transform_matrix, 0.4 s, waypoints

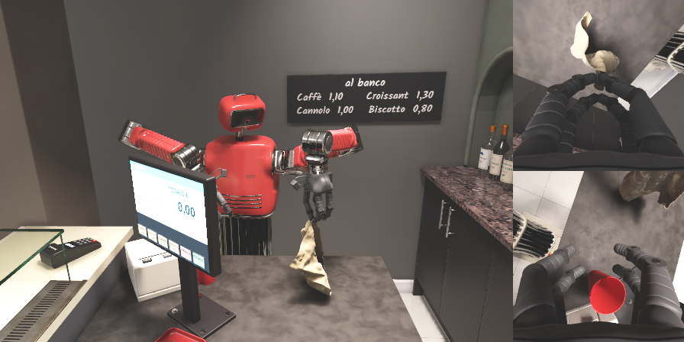R 513 41 219, -1 51 -86, 88 42 24, 54, tips 18 -40 147, 18 31 147, -18 31 147, -18 -31 147. L 581 359 262, -4 3 -100, -82 -57 2, 0, tips 18 6 147, 18 -10 147, -18 -5 148, -18 6 148. Camera 1668 372 755, -94 -17 -30, -17 98 -3
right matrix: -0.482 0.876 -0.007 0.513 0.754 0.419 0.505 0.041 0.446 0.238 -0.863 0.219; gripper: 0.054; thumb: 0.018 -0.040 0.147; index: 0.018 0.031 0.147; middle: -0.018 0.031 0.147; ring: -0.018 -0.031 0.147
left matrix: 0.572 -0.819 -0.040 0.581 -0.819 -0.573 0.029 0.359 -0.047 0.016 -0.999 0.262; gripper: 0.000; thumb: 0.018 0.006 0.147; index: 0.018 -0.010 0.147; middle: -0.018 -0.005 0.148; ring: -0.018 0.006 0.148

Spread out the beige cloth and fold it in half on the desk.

right matrix: -0.151 0.989 0.001 0.504 0.753 0.114 0.648 0.071 0.640 0.098 -0.762 0.213; gripper: 0.037; thumb: 0.018 -0.028 0.147; index: 0.018 0.026 0.147; middle: -0.018 0.026 0.147; ring: -0.018 -0.026 0.147
left matrix: 0.307 -0.951 -0.021 0.524 -0.952 -0.307 0.009 0.332 -0.015 0.017 -1.000 0.326; gripper: 0.001; thumb: 0.018 -0.005 0.142; index: 0.018 0.005 0.141; middle: -0.018 0.011 0.140; ring: -0.018 -0.011 0.140
